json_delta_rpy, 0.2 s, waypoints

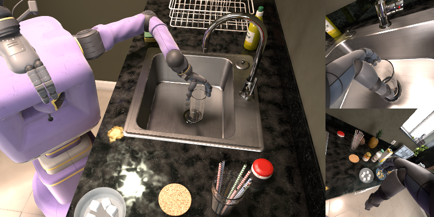R 449 8 1283, 0 0 -100, 100 0 0, 83, tips 17 -11 104, 26 92 107, 7 92 107. L 426 559 877, 29 -17 -94, -25 -96 10, 81, tips 17 8 105, 26 -89 107, 7 -89 107. Camera 974 -29 1700, -53 39 -75, 60 80 -1

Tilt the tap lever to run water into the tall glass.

{"right": {"position": {"x": 0.0, "y": -0.1, "z": 0.0}, "rotation": {"roll": 0.1, "pitch": -0.1, "yaw": 0.0}}, "left": {"position": {"x": 3.5, "y": -1.4, "z": 26.2}, "rotation": {"roll": 0.6, "pitch": 0.5, "yaw": -0.5}, "grip": 0.97, "thumb": {"thumb_x": 0.0, "thumb_y": -2.8, "thumb_z": 0.3}, "index": {"index_x": 0.0, "index_y": 1.8, "index_z": 0.0}, "middle": {"middle_x": 0.0, "middle_y": 1.8, "middle_z": 0.0}}}
